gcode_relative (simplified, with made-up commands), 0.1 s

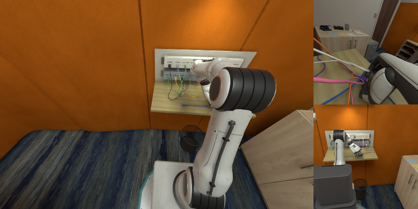R 534 -220 878, 13 -33 -93, -85 -52 6, 5, tips 25 46 154, 26 82 156, 9 63 90, -14 59 80, -31 59 73. Base. Camera 20 161 1418, 67 4 -74, 7 -100 0

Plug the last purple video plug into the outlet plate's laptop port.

G91 G1 X-1.0 Y5.6 Z1.3 A0.0 B0.0 C0.0 S0.0
